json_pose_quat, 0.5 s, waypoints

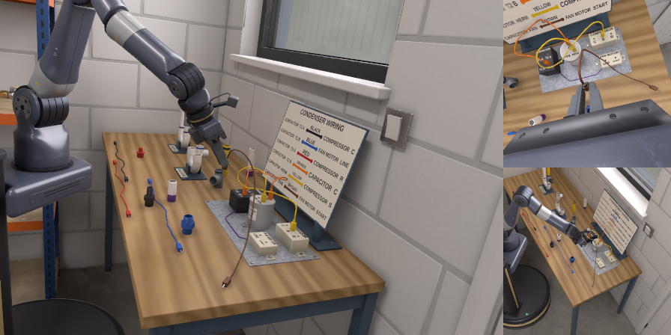R 127 -536 218, 36 -36 -86, -70 -71 0, 11. Base. Camera -786 -927 517, 90 31 -30, 36 -93 12
{"arm": {"position": [0.127, -0.536, 0.218], "rotation": [0.101, 0.893, -0.367, 0.240], "gripper": 0.011}, "base": [0.000, 0.000, 0.000]}

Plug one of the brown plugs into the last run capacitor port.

{"arm": {"position": [0.237, -0.566, 0.175], "rotation": [0.134, 0.864, -0.368, 0.315], "gripper": 0.000}}
